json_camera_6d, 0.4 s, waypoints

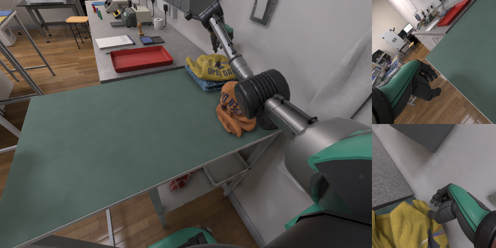R 147 -357 699, 12 45 89, 52 -79 32, 18, tips 15 31 124, 21 64 125, 4 63 125, -12 64 122, -28 66 109. L -504 63 347, -6 53 85, 9 85 -52, 27, tips 15 -26 125, 21 -67 125, 4 -68 125, -13 -68 121, -28 -70 109. Base. Head -25 42. Camera 1303, 5 -67 -74
{"right": {"position": [0.147, -0.357, 0.699], "rotation": [-0.846, -0.419, 0.329, 0.518, -0.791, 0.325], "gripper": 0.018, "thumb": [0.015, 0.031, 0.124], "index": [0.021, 0.064, 0.125], "middle": [0.004, 0.063, 0.125], "ring": [-0.012, 0.064, 0.122], "little": [-0.028, 0.066, 0.109]}, "left": {"position": [-0.504, 0.063, 0.347], "rotation": [0.994, -0.043, 0.098, 0.088, 0.849, -0.521], "gripper": 0.027, "thumb": [0.015, -0.026, 0.125], "index": [0.021, -0.067, 0.125], "middle": [0.004, -0.068, 0.125], "ring": [-0.013, -0.068, 0.121], "little": [-0.028, -0.070, 0.109]}, "base": [0.000, 0.000, 0.000], "head": [-0.435, 0.734]}

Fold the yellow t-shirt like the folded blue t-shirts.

{"right": {"position": [0.088, -0.349, 0.696], "rotation": [-0.878, -0.380, 0.290, 0.462, -0.833, 0.306], "gripper": 0.036, "thumb": [0.015, 0.022, 0.124], "index": [0.021, 0.073, 0.125], "middle": [0.004, 0.072, 0.125], "ring": [-0.012, 0.073, 0.122], "little": [-0.028, 0.075, 0.109]}, "left": {"position": [-0.504, 0.063, 0.347], "rotation": [0.994, -0.043, 0.098, 0.088, 0.849, -0.521], "gripper": 0.027, "thumb": [0.015, -0.025, 0.125], "index": [0.021, -0.067, 0.125], "middle": [0.004, -0.068, 0.125], "ring": [-0.013, -0.067, 0.121], "little": [-0.027, -0.069, 0.109]}, "base": [0.000, 0.000, 0.000], "head": [-0.435, 0.734]}
